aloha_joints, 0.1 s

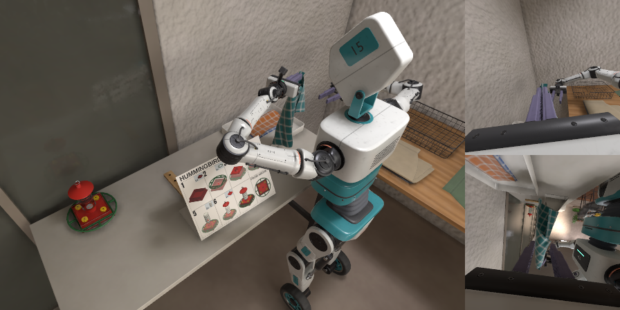R joints 35 83 -51 87 -4 84 -106, 395 -295 260, 6 100 -1, -100 6 0, 40. L joints 124 54 -101 126 -33 12 -31, 396 -41 476, 24 -96 -14, -97 -24 0, 3. Torso joints 400. Base. Camera -314 923 1120, 56 -46 -69, -64 -77 0
[2.166, 0.948, -1.765, 2.191, -0.584, 0.215, -0.547, 0.02, 0.610, 1.443, -0.889, 1.517, -0.072, 1.469, -1.853, 0.31, 0.400, 0.000, 0.000, 0.000]

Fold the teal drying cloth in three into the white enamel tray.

[2.165, 0.948, -1.764, 2.191, -0.583, 0.216, -0.547, 0.00, 0.610, 1.443, -0.889, 1.518, -0.072, 1.469, -1.853, 0.31, 0.400, 0.000, 0.000, 0.000]
